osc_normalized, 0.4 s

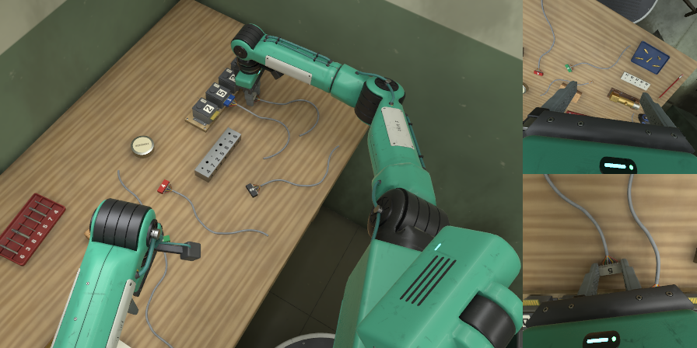R 479 -726 15, -12 2 -99, 13 99 0, 37. L 499 -47 315, 0 0 -100, 0 100 0, 110. Base. Camera 276 192 1184, 8 -50 -86, -96 -26 6

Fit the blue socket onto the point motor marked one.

[0.001, 0.003, 0.002, 0.000, 0.000, 0.000, 0.05, 0.000, 0.000, 0.000, 0.000, 0.000, 0.000, -1.00, 0.000, 0.000, 0.000]
